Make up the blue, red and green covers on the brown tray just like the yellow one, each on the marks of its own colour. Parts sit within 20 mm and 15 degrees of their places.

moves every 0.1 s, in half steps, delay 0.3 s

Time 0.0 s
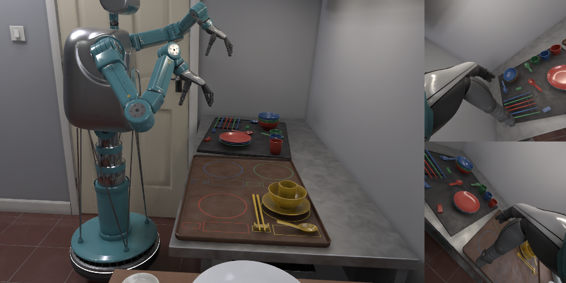C520 R484579580500600500599500515096t515488623i521606624m504606625e439580528 L506538679500600500401500485096t515512623i521394624m504394625e443518732

hold
B501497499
B502488495
B504475491
B506463487
B508454484
B509447481
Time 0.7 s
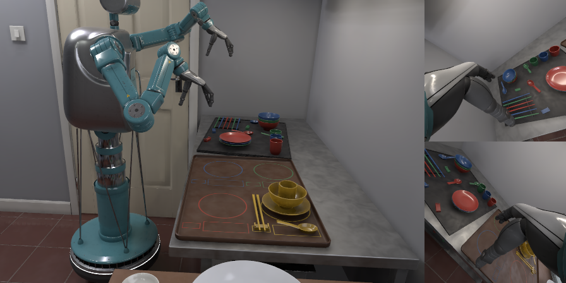C520 R485578576500600500599500514096t515488623i521606624m504606625e440580525 L508538676500600500401500486096t515512623i521394624m504394625e445518729

B509441479
B510439478
B510439477
B509442478
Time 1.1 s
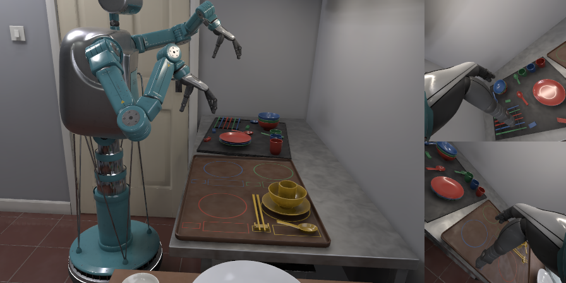C520 R489579549500600500600500509096t515488623i521606624m504606625e441580503 L517538647500600500400500491096t515512623i521394624m504394625e456518707

B508447481
B508454484
B506463487
B504474490
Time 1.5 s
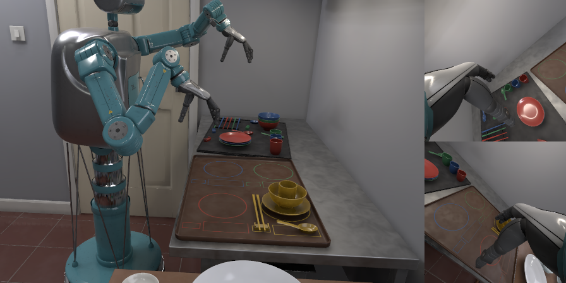C520 R491579515500600500600500502096t515488623i521606624m504606625e440580473 L526538611500600500400500498096t515512623i521394624m504394625e469518675

B502486494
hold
hold
hold
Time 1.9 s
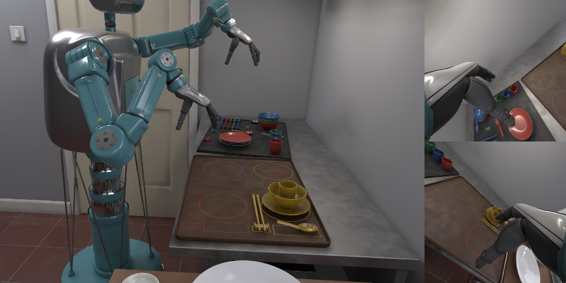C520 R491579496500600500600500498096t515488623i521606624m504606625e438580454 L529538590500600500400500502096t515512623i521394624m504394625e476518654

hold
hold
hold
hold
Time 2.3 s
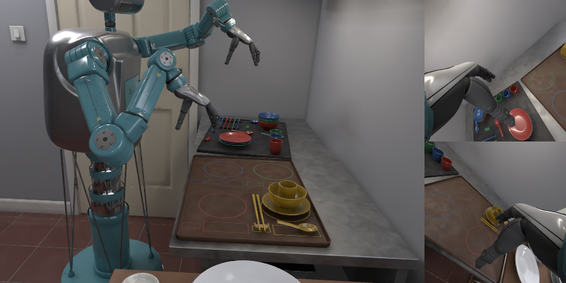C520 R491579497500600500600500498096t515488623i521606624m504606625e438580453 L529538591500600500400500502096t515512623i521394624m504394625e476518653

R510500526502502500500t500505501i500495501m500495500e523492509 L501500520498500500500t500496501i500505501m500505500
R519500555504502501500t500510501i500490501m500489500e547484518 L501502541496500501500t500490501i500510501m500511500
R528500582506504501500t500511501i500488501m500488500e566474527 L505506563494500501500t500489501i500512501m500512500
R533500595506504501500t500513500i500488500m500488500e575472538 L506508577494500501500t500487500i500512500m500512500
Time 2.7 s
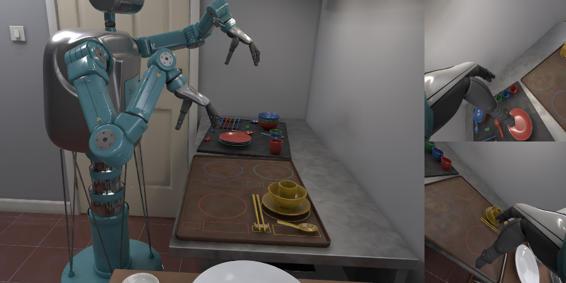C520 R491579497500600500600500498096t515488623i521605624m504606625e438580453 L529538591500600500400500502096t515512623i521394624m504394625e476518653

R536500598506504501500t500512500i500489500m500488500e574474552 L504510579494500499500t500488500i500511500m500512500
R536498600508506500500t500512500i500489500m500488500e568478562 L503516582494500499500t500488500i500511500m500512500
R534498601508506498500t500513500i500489500m500488500e564474561 L502522580492500502500t500487500i500511500m500512500
R534500601508504498500t500503500i500499500m500499500e560464556 L504530577492498502500t500498500i500501500m500501500
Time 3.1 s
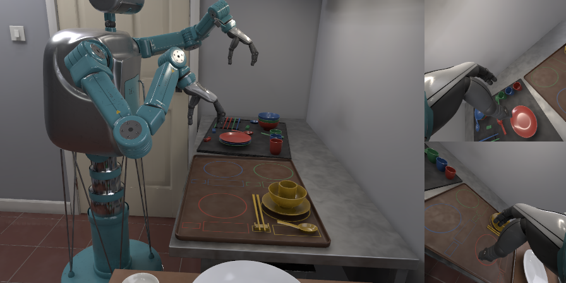C520 R497579515499600504600501495074t515502624i521590626m504592625e451576458 L530539605499600496400499502074t515498624i521410626m504408625e472521662

R536500598508504500500t500506500i500497500m500499500e556454553 L505536575494498501500t500494500i500503500m500501500
R536500598508504500500t500501500i500496500m500496500e552446554 L504542569494500501500t500498500i500504500m500504500
R534500599508504500500t500503500i500495500m500495500e548442554 L503552563492500500500t500497500i500505500m500505500
R534500599508504500500t500499500i500499500m500499500e542450564 L504558559492500500500t500501500i500501500m500501500
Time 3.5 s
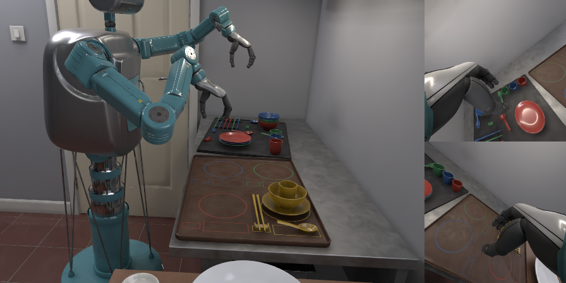C520 R505579536500600509600501491053t515513624i521581626m504582625e465569471 L531545621499600491400499501054t515487624i521419626m504418625e463526674

R534500601510504500500t500506499i500497499m500499499e530470575 L502564553494500501500t500494499i500503499m500501499
R534502601510504498500t500501500i500499500m500498500e527466578 L502568545494498501500t500499500i500501500m500502500
R534504599508506498500t500503500i500497500m500498500e524454575 L502572536492498500500t500498500i500503500m500502500
R536506598508506500500t500507500i500495500m500496500e515462581 L501576531492500500500t500494500i500505500m500504500
